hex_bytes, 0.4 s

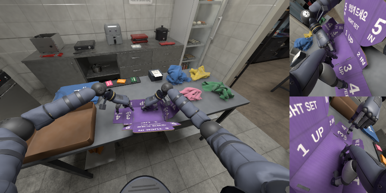R 38 575 437, 1 100 0, -100 1 -9, 30, tips 16 16 107, 16 78 108, 6 44 74, -10 40 66, -21 39 60. L -126 514 394, 3 100 2, -98 3 -21, 59, tips 15 5 124, 16 -96 127, 6 -44 74, -10 -40 66, -21 -39 59. Base. Camera 1418, 0 70 72, 100 0 0

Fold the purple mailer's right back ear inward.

8047D296C800800800B168008008008008008008008008008008008008008008009A7BC16B68878017606348008008008008008008008008008008008008008008007FC800800
